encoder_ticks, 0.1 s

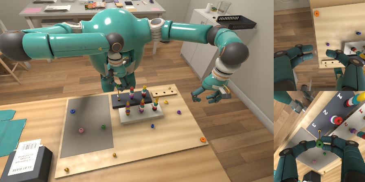R joints 129 55 -78 123 108 -86 51, 372 -48 137, 0 0 -100, 71 71 0, 11, tips 0 -16 130, 12 12 131, -12 12 131. L joints 112 74 -65 86 -82 103 -61, 561 297 171, 0 1 -100, -17 -99 -1, 30, tips 0 24 130, 12 -23 131, -12 -23 131. Torso joints 379. Base. Camera 840 -95 622, -65 20 -74, 24 97 5
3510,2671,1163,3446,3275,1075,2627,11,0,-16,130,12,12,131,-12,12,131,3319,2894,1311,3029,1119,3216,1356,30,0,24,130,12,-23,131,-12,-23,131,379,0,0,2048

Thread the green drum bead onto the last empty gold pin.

3499,2668,1156,3454,3259,1084,2633,0,0,-14,128,12,10,130,-12,10,130,3319,2894,1311,3028,1119,3216,1356,30,0,24,129,12,-23,131,-12,-23,131,379,0,0,2048
